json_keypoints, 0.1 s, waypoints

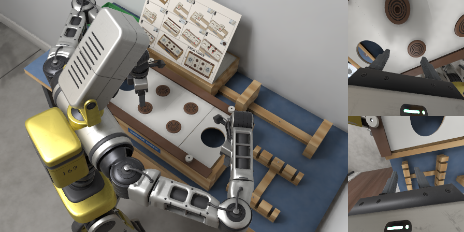R 414 -253 1032, 0 0 -100, 93 37 0, 45. L 307 163 1000, 0 0 -100, -38 -92 0, 83. Base. Camera -150 -693 2208, 34 47 -81, 84 -55 3
{"right": {"points": [414.7, -253.0, 1152.2, 384.1, -265.3, 1032.3, 444.8, -241.0, 1032.1]}, "left": {"points": [306.8, 163.3, 1119.8, 287.5, 115.6, 999.8, 327.1, 210.8, 999.8]}, "base": [0.0, 0.0, 0.000]}

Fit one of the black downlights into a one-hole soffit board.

{"right": {"points": [414.7, -252.8, 1152.6, 384.1, -265.2, 1032.7, 444.9, -241.0, 1032.6]}, "left": {"points": [312.4, 243.2, 1119.8, 282.3, 197.5, 999.6, 342.2, 289.8, 1000.0]}, "base": [0.0, 0.0, -0.001]}
